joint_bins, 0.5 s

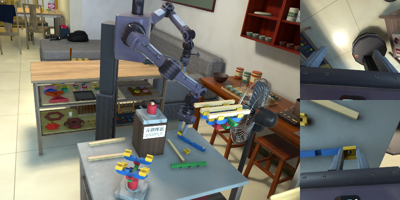R joints 66 34 -103 77 -74 -16 81, 425 -249 47, -16 -20 -97, -81 59 1, 27. L joints -46 119 25 118 -59 7 138, 398 332 247, 0 0 -100, 0 -100 0, 110. Torso joints 857. Base. Camera 349 -1644 854, -9 91 -41, 98 14 10

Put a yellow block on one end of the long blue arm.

127 127 128 127 129 128 127 89 128 128 128 128 128 128 128 255 128 128 128 128
